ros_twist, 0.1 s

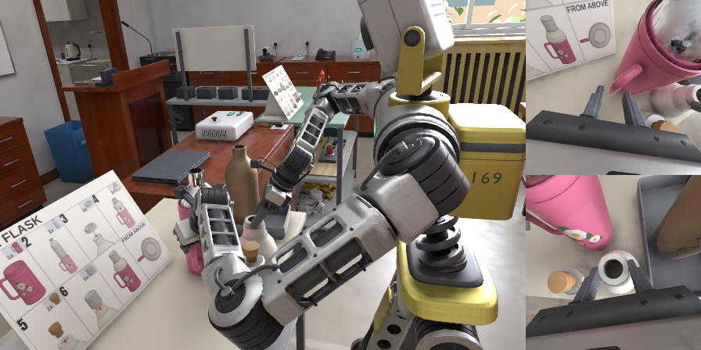R 410 -160 897, 56 10 -82, 17 -99 -1, 50. L 512 19 917, 46 -41 -79, -66 -75 0, 34. Base. Camera 126 748 1441, 25 -88 -40, -97 -25 -6

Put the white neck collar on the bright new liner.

right_twist: {linear: {x: 0.000, y: 0.000, z: 0.000}, angular: {x: 0.00, y: 0.00, z: 0.00}}
right_gripper: {position: 0.040}
left_twist: {linear: {x: 0.046, y: -0.037, z: -0.064}, angular: {x: 0.00, y: 0.00, z: 0.00}}
left_gripper: {position: 0.034}
cmd_vel: {linear: {x: 0.000, y: 0.000}, angular: {z: 0.00}}
